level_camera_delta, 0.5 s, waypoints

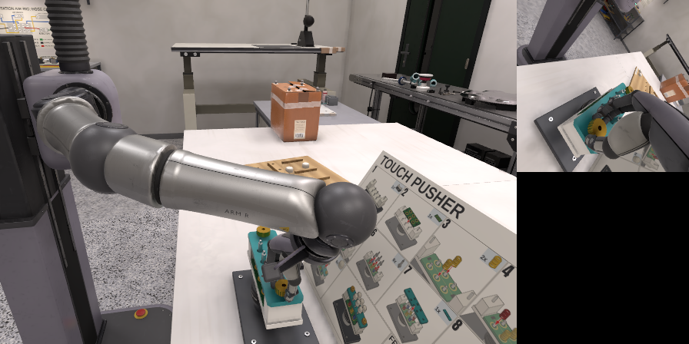R 43 357 392, 0 100 0, -40 0 92, 20, tips 12 23 104, 20 54 105, 6 56 105, -9 34 49. Base. Camera 1220, 1 39 92, 100 -2 0

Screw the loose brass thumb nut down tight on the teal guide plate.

R500501500501631500486t502512497i499492498m500494498r500501498 B500500500
